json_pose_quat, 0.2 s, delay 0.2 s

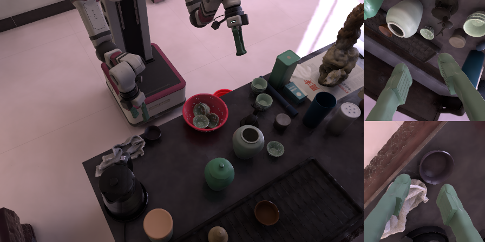R 510 -208 126, 18 11 -98, 84 50 21, 35. L 543 208 288, 70 -13 -70, -46 67 -59, 35. Camera 1111 -378 1021, -47 28 -84, 50 86 0
{"right": {"position": [0.510, -0.208, 0.126], "rotation": [0.052, 0.490, 0.865, 0.093], "gripper": 0.035}, "left": {"position": [0.543, 0.208, 0.288], "rotation": [0.327, -0.349, 0.853, -0.210], "gripper": 0.035}}

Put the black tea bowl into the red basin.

{"right": {"position": [0.509, -0.209, 0.092]}, "left": {"position": [0.543, 0.208, 0.256]}}
